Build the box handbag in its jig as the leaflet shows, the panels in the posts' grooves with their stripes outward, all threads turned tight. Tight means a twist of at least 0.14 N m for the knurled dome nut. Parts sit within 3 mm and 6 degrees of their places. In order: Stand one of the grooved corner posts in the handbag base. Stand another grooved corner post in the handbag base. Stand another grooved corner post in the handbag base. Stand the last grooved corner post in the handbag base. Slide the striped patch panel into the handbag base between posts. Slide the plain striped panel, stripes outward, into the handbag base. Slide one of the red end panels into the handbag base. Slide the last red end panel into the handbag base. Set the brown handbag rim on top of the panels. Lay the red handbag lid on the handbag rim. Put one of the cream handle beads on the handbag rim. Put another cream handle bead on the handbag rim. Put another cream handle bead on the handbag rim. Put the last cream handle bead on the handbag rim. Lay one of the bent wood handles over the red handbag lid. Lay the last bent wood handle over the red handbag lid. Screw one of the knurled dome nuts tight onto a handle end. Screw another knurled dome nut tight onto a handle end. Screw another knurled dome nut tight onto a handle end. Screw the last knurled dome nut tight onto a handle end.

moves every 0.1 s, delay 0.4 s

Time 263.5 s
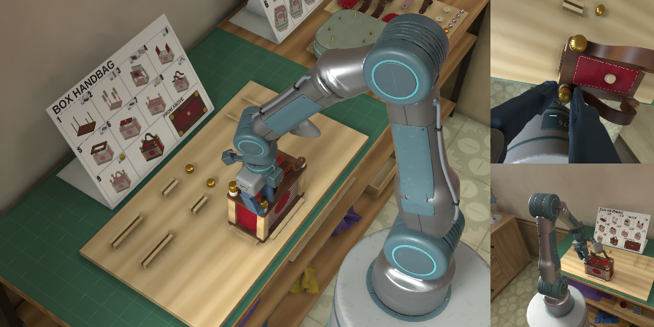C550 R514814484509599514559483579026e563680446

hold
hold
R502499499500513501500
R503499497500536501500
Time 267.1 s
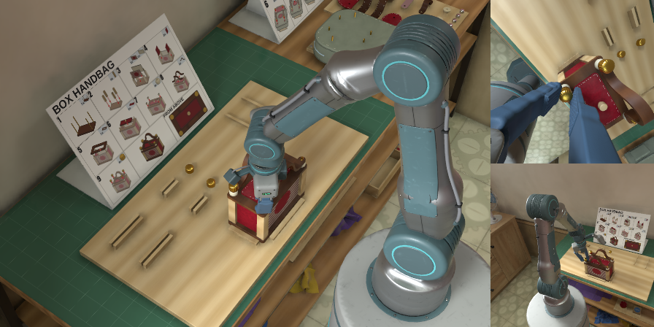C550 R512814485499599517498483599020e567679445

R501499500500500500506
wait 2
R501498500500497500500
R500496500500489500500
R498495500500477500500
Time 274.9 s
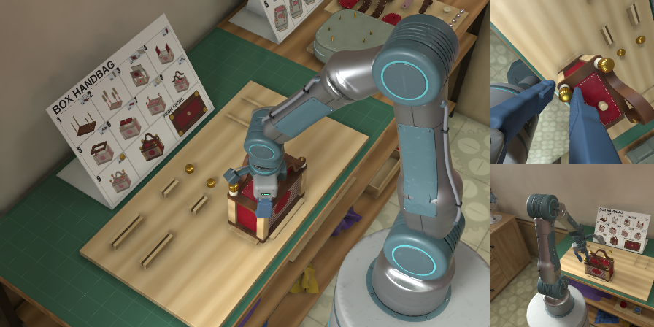C550 R512815485499599517498483599030e567679445

R499496500500489500500
R498495500500477500500
R497495500500462500500
R496496498500452500500
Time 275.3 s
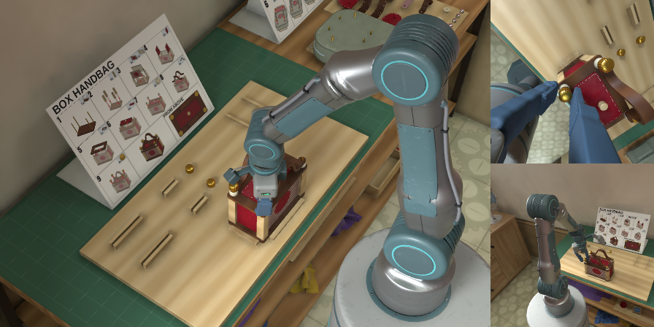C550 R512815485499599517497483599025e567679445

R496498497500448500500
R496499496500448501500
R497497495500448501500
R498495494500448501500
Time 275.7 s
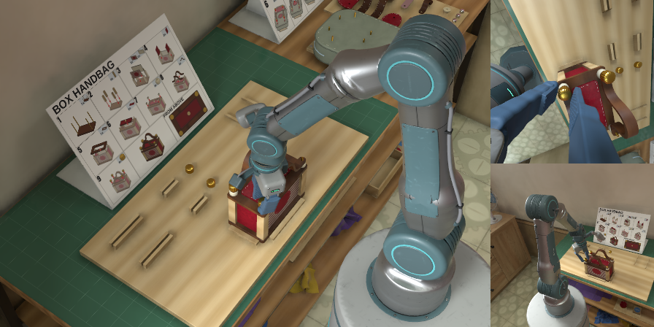C550 R510813485492599515453483587025e569678444

R499495493500448500500
R500497493500447500500
R501499493499445500500
R502500493499443500500
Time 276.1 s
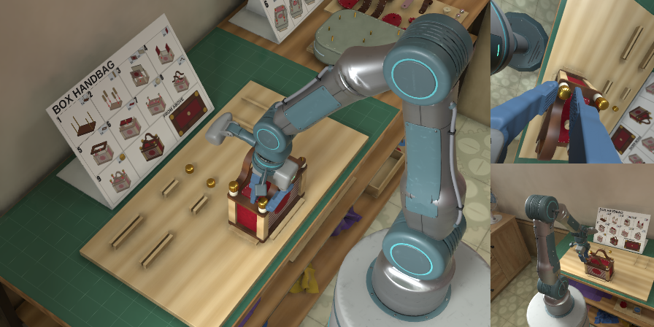C550 R509812483484599506407483533025e571678444

R504499494499442500500
R505499494500441500500
R507499495500441500500
R507499496500441500500
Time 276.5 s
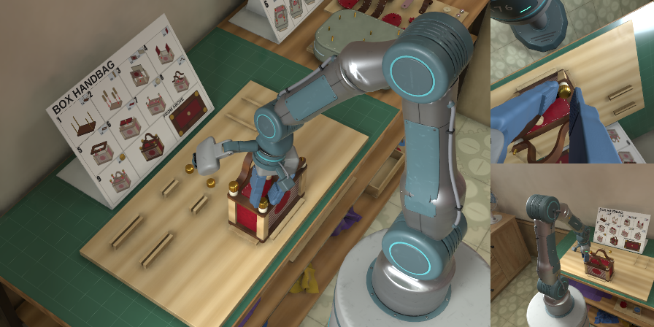C550 R509812480485599494410484461025e570678446

R508499497500441499500
R508499499500441499500
R508499500500441499500
R508500502500441499500
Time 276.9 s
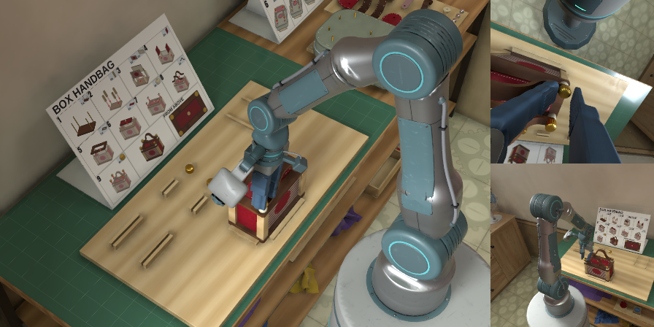C550 R511812478494599486467484407025e567679449

R507500503500441499500
R506502505500441499500
R505503505500441500500
R503503506500441500500
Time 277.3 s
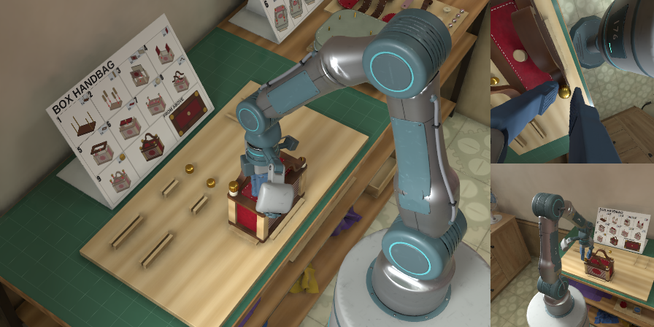C550 R514812479507599487547485413025e563680450

R502502505500448500500
R500503504501463499500
R500503502501478500475
R500501501
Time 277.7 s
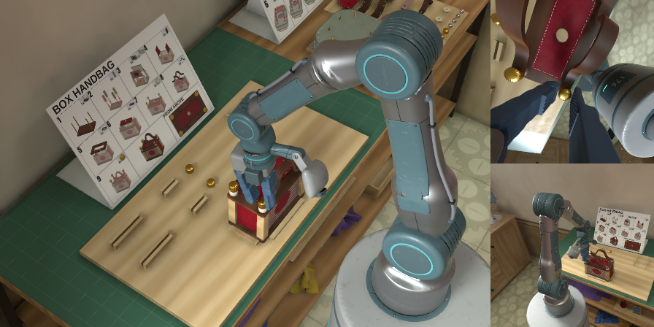C550 R515813481515599496596485476025e561680449

hold
hold
R501499499500511500500
R500499497500533500500
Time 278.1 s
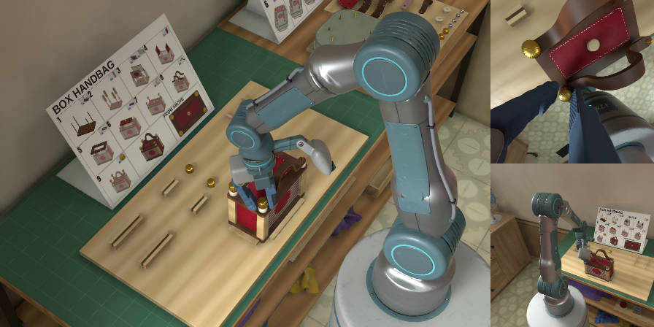C550 R515815482515599503598484513021e560681449

R499499495500552500500
R498499494500560501500
R497499495500561501500
R496499496500561501500
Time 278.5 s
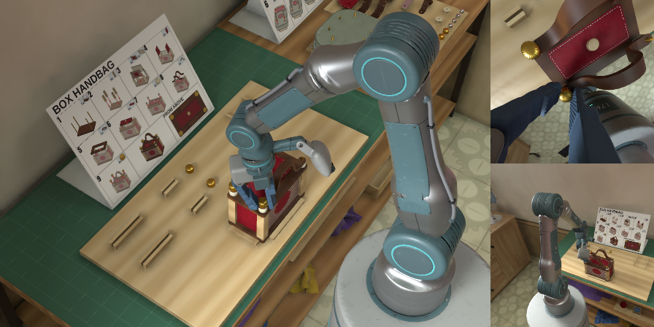C550 R515815481516599500599484494020e560681449

R495499497500562501500
R495499498500562501500
R495499499500562501500
R494499500500561500500
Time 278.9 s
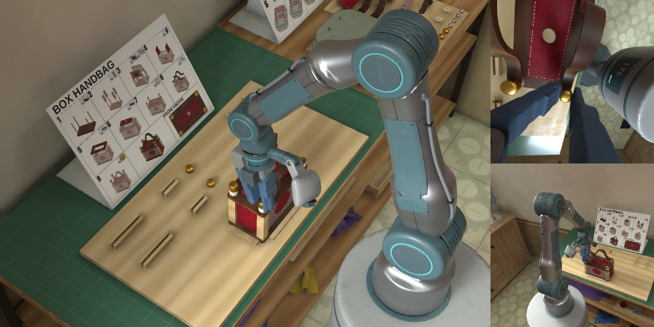C550 R514815479510599488562484423020e560681451

R495499502500561500500
R495499503501561500500
R496499504501561501500
R497499505501561501500
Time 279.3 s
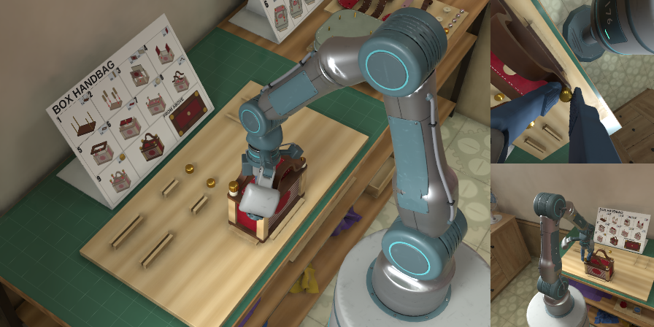C550 R511815479497599484483484403020e564680451

R498498505500560501500
R500498506500558501500
R501498505500555500500
R502499505501552500500
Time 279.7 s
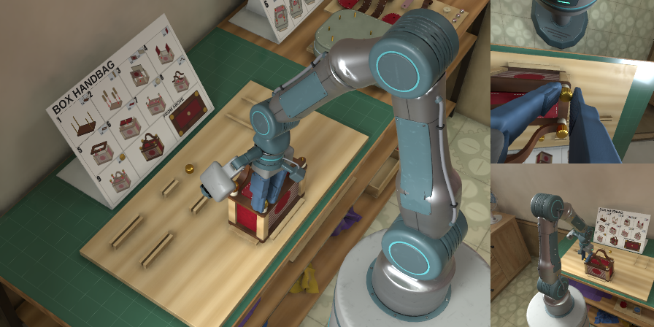C550 R509815480486599492416484449020e568679448

R502499504500550500500
R503499504500549500500
R504499503500550500500
R504499503501550500500
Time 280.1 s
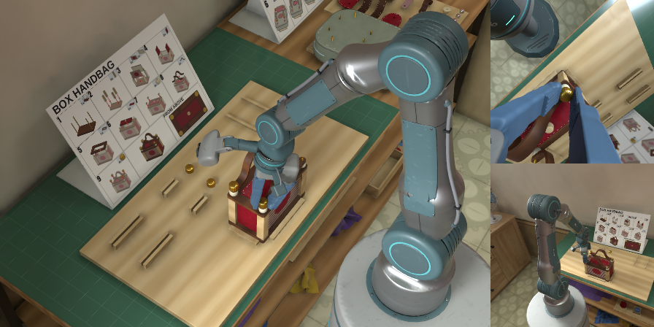C550 R509815482484599504404483522020e570678445

R505499502501551500500
R505499502500550500500
R504499501500535500500
R502499500500517500500
